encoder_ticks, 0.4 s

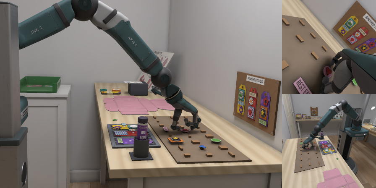R joints 82 50 85 7 0, 172 -665 7, 0 0 -100, 15 -99 0, 26, tips 16 18 107, 16 75 108, 6 43 74. Torso joints 595. Base. Camera -941 -300 343, 97 -17 -17, -16 -99 4
2978,2618,3021,2129,2044,26,16,18,107,16,75,108,6,43,74,595,0,0,2048

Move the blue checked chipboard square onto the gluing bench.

2982,2539,3122,2102,2046,25,16,18,107,16,74,108,6,43,74,595,0,0,2048
